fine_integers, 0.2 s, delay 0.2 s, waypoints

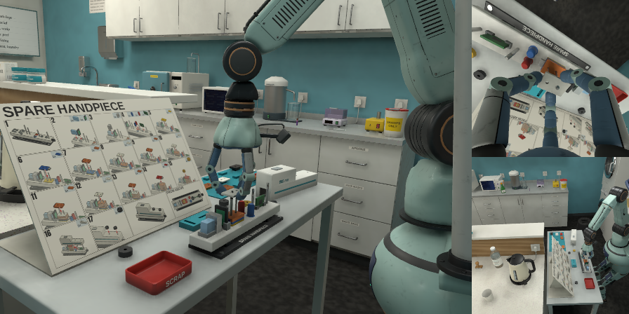R 318 195 99, 0 1 -100, 0 100 1, 31, tips 0 -22 146, 22 13 146, -20 12 147. Base. Camera -75 800 327, 53 -82 -22, -83 -55 4
31800,19473,9935,-30,31372,126,3145,0,-2230,14614,2167,1266,14602,-2040,1220,14658,0,0,0

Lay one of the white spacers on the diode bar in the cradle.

31823,19487,9210,127,31277,67,1657,0,-2043,14552,1509,1105,14402,-1370,993,14445,-66,5,1
